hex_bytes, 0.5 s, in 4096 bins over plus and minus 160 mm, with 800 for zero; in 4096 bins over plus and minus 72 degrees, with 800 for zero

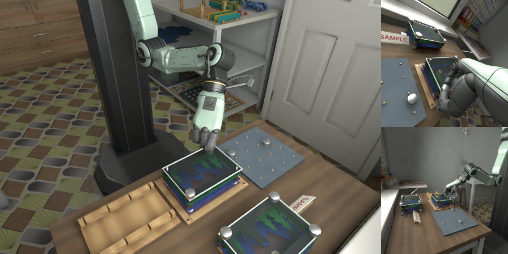R 67 515 570, 0 100 0, -30 0 -95, 12, tips 22 35 129, 24 77 131, 8 54 84, -13 51 75. Base. Camera 1304, 0 61 79, 100 -1 0

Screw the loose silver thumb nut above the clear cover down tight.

800800800800800800F2173E8418058B77AB7FD800800800800800800800800800
